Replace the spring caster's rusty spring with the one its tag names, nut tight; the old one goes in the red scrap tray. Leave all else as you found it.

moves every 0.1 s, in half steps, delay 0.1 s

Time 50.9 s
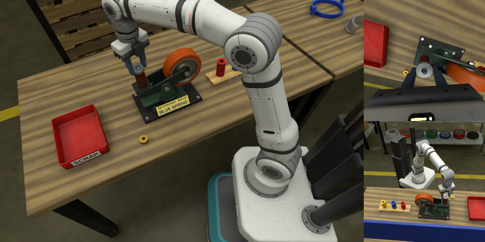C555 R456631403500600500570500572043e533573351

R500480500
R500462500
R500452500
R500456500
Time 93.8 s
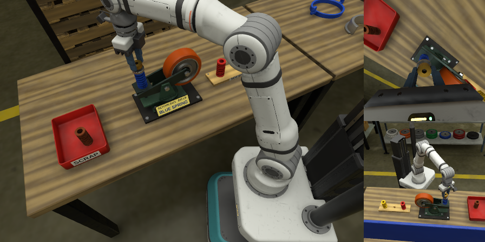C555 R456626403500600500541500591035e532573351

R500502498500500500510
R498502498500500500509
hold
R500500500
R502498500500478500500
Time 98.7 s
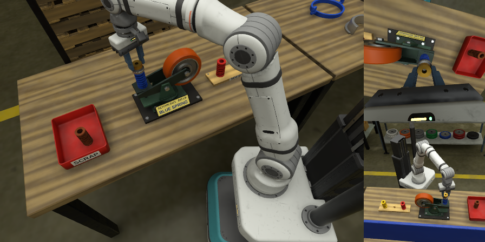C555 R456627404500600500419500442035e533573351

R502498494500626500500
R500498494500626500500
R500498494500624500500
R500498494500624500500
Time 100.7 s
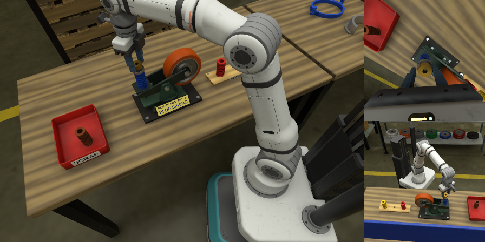C555 R456626403500600500541500591044e533573351

R500500500500438500500
R500500500500402500500
R500500500500384500500
R500500500500378500500
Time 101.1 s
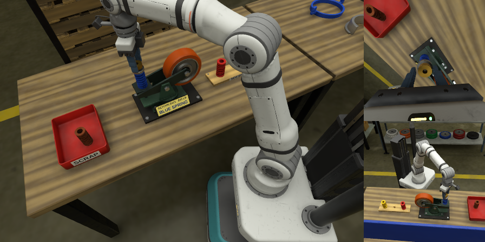C555 R456627403500600500493500600044e533573351

R500500500500376500500
R500500500500376500500
R502498500498374498500
R502498500498374498500
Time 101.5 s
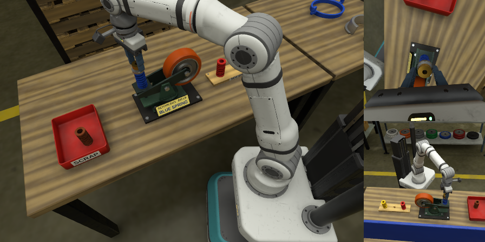C555 R456627403500600500425499566044e533573351

R500500500500376500500
R500500500500376500500
R500500500500374500500
R500500500500374498500
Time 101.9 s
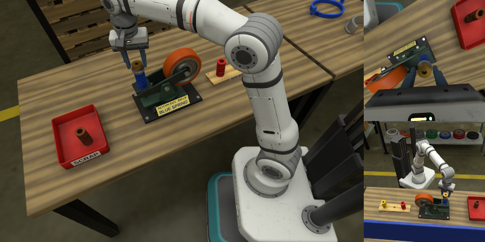C555 R456627403500600500402500483044e533573351

R500500500500376498500
R500498500498376498500
R500500500498374500500
R500500500500374500500
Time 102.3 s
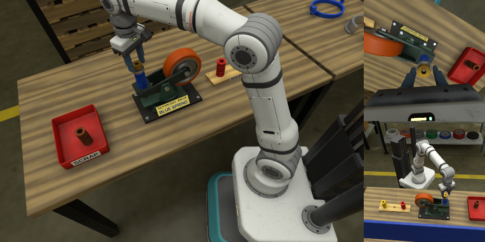C555 R456626403500600500462500407044e533573351

R500500500500376500500
R500498500500376498500
R500500500500374500500
R500500500500374500500
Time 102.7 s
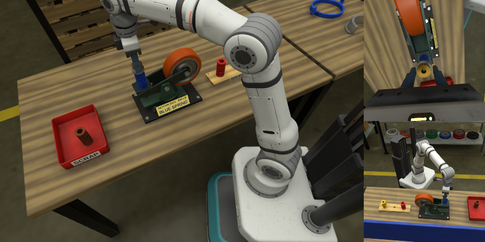C555 R456626403500600500549500413044e533573351

R502500500500376500500
R500500500500380498500
R500498500500388498500
R500498500500416500482
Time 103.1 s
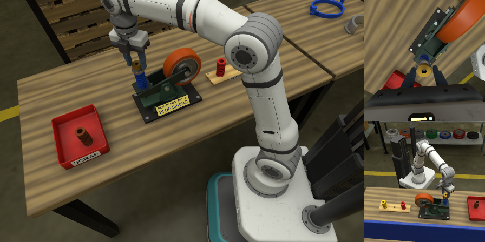C555 R456627403500600500596500472044e533573351

R500500500500458500500
R502500500500488500500
R500500500
R500500500500522500500
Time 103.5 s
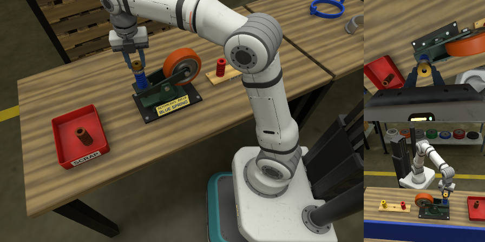C555 R456626403500600500599500510035e533573351

R500500500500562500500
R500500500500596500500
R500500500500616500500
R502500500500622502500
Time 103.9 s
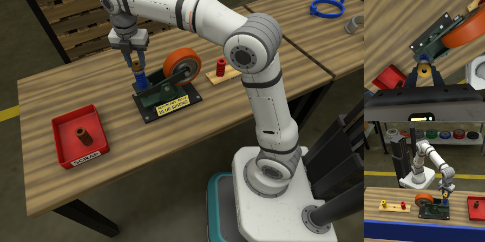C555 R456626403500600500596500472035e533573351

R502500500500624502500
R502500500500626500500
R502500498502626500500
R504500498502626500500
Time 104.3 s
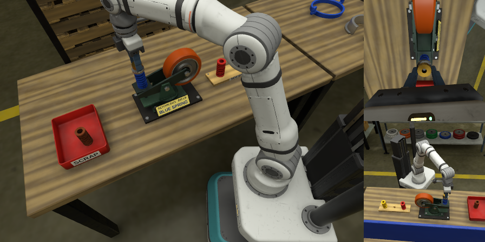C555 R455627403500600500539500408035e533573351

R504500498500626500500
R504500496500626500500
R504500496500624500500
R504500496500624500500
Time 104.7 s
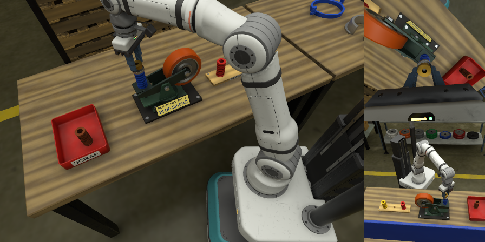C555 R455627404500600500452500412035e533573351

R502500494500626500500
R502500494500626500500
R502500494500624500500
R500500494500624500500
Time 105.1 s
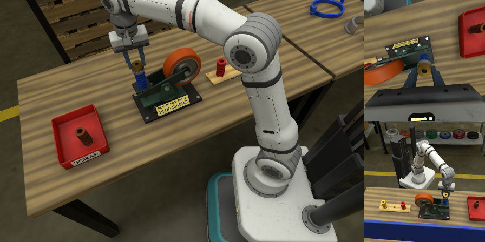C555 R456627404500600501401500483035e533573351

R500500494500626502500
R500500494500626502500
R498500494500624502500
R498500494500624502500
